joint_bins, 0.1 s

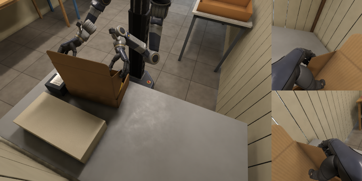R joints 26 44 -56 106 -14 -86 120, 611 -143 1041, 79 36 -50, 42 -91 0, 57, tips 15 18 124, 21 89 125, 4 89 126, -13 86 122, -28 90 109. L joints 8 38 -45 107 -34 -101 122, 575 143 1041, 85 -15 -50, -18 -98 -1, 59, tips 15 -15 125, 21 -91 126, 4 -88 125, -13 -86 122, -27 -75 110. Torso joints 553. Base. Camera 1048 450 1642, -55 -21 -81, -40 92 4

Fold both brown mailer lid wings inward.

129 128 128 128 129 129 127 146 128 128 128 128 128 128 128 128 128 128 128 128 128 128 128 129 128 128 128 129 129 127 149 128 127 128 128 128 128 128 128 128 128 128 128 128 127 128 128 128 128 128
